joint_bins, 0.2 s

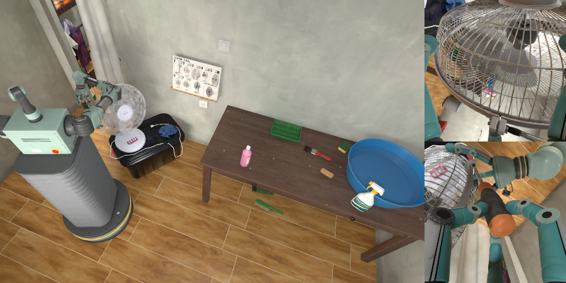R joints 79 18 -77 91 124 -112 35, 496 -14 244, -8 17 -98, 30 94 14, 26, tips 0 -19 145, 19 12 146, -18 12 146. L joints 20 13 -43 70 -78 35 -53, 512 -63 24, 42 -88 -22, 76 21 62, 142, tips 0 89 142, 72 -42 144, -79 -47 140. Torso joints 394. Base. Camera -948 -871 1614, 61 -6 -79, -4 -100 4

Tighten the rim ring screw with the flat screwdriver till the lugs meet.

136 127 116 138 117 135 171 20 128 128 128 128 128 128 128 128 128 128 128 128 128 128 128 128 255 128 128 128 128 128 128 128 128 128 128 128 128 128
